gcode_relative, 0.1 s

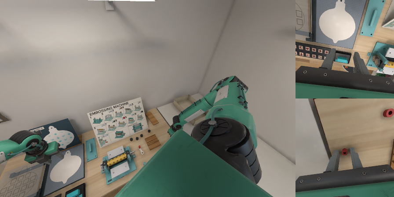R 293 -526 18, 0 0 -100, 31 95 0, 28. L 610 158 224, 1 0 -100, -29 -96 0, 47. Base. Camera 117 -60 843, 54 -52 -66, -69 -73 0

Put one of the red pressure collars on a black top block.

T1 G91 G1 X0.4 Y0.5 Z-0.7
